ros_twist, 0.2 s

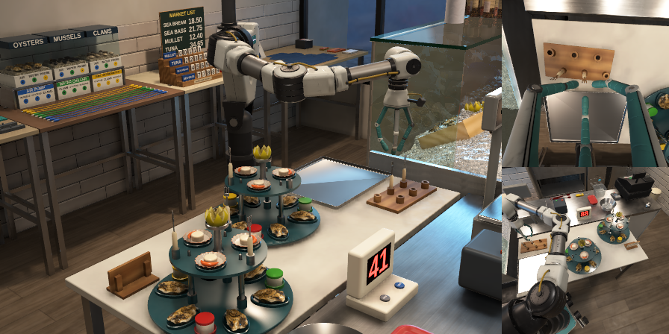R 619 -245 172, -1 -1 -100, -77 -64 1, 32, tips 0 -22 199, 19 11 199, -20 11 199. Base. Camera 763 -2118 820, -30 88 -36, 95 31 -2

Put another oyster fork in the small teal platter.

twist: {linear: {x: 0.005, y: 0.001, z: -0.052}, angular: {x: 0.00, y: 0.00, z: -0.08}}
gripper: {position: 0.032}
thumb: {thumb_x: 0.000, thumb_y: 0.000, thumb_z: 0.000}
index: {index_x: 0.000, index_y: 0.000, index_z: 0.000}
middle: {middle_x: 0.000, middle_y: 0.000, middle_z: 0.000}
cmd_vel: {linear: {x: 0.000, y: 0.000}, angular: {z: 0.00}}
